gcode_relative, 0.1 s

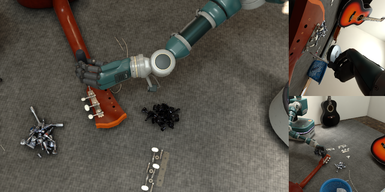R 587 -569 153, 38 -90 -23, 93 36 10, 19, tips 4 28 123, 21 61 125, 4 63 126, -13 63 123, -27 63 109. Camera 823 -86 1004, -34 -33 -88, -80 60 8

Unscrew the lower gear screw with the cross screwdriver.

G91 G1 X-0.2 Y-0.9 Z0.0 A0.4 B1.8 C-8.5 S3.2
